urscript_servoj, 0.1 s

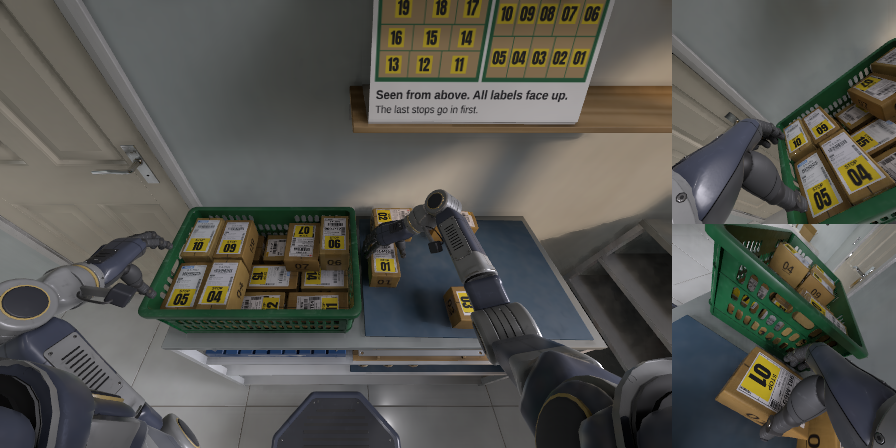R joints 26 42 -39 55 62 -86 -84, 536 -152 93, 0 1 -100, 4 100 1, 96, tips 15 -10 124, 21 104 125, 4 104 126, -12 104 121, -28 103 103. L joints 84 15 -33 125 44 -94 -27, 382 382 277, 25 -1 -97, -97 -1 -25, 90, tips 15 6 125, 21 -99 125, 4 -99 125, -13 -99 121, -28 -100 105. Torso joints 652. Base. Head 0 50. Camera 110 0 748, 64 0 -77, 0 -100 0
servoj([0.4483, 0.7395, -0.6789, 0.9643, 1.0832, -1.4951, -1.4590]) # right
rq_move(0) # right
set_thumb([0.015, -0.010, 0.124]) # right
set_index([0.021, 0.104, 0.125]) # right
set_middle([0.004, 0.104, 0.126]) # right
set_ring([-0.012, 0.104, 0.121]) # right
set_little([-0.028, 0.103, 0.103]) # right
servoj([1.4648, 0.2578, -0.5796, 2.1820, 0.7722, -1.6356, -0.4758]) # left
rq_move(16) # left
set_thumb([0.015, 0.006, 0.125]) # left
set_index([0.021, -0.099, 0.125]) # left
set_middle([0.004, -0.099, 0.125]) # left
set_ring([-0.013, -0.099, 0.121]) # left
set_little([-0.028, -0.100, 0.105]) # left
set_torso([0.652])
set_base([0.000, 0.000, 0.0000])
set_head([-0.0002, 0.8707])

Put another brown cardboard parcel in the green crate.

servoj([0.4419, 0.7314, -0.6779, 0.9373, 1.0800, -1.4723, -1.4833]) # right
set_middle([0.004, 0.105, 0.126]) # right
set_ring([-0.012, 0.105, 0.121]) # right
set_little([-0.028, 0.104, 0.103]) # right
servoj([1.4653, 0.2575, -0.5795, 2.1822, 0.7727, -1.6357, -0.4766]) # left
rq_move(15) # left
set_index([0.021, -0.100, 0.126]) # left
set_ring([-0.012, -0.100, 0.121]) # left
set_base([0.000, 0.000, -0.0005])
